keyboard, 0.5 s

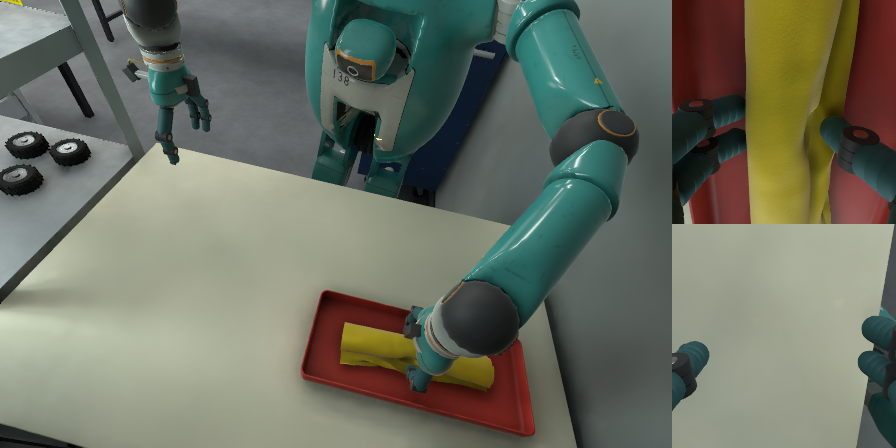R -246 413 526, 0 100 0, 19 0 98, 92, tips 0 -55 146, 12 54 147, -12 54 147. L 189 525 172, 4 98 17, -20 17 -96, 43, tips 0 31 145, 12 -30 146, -12 -29 147. Base. Camera 552, 9 77 63, 99 -11 0

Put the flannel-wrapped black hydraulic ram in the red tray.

L> a1 r30 k4 j1 z5 thumb 0 -2 0 index 0 1 0 middle 0 1 0
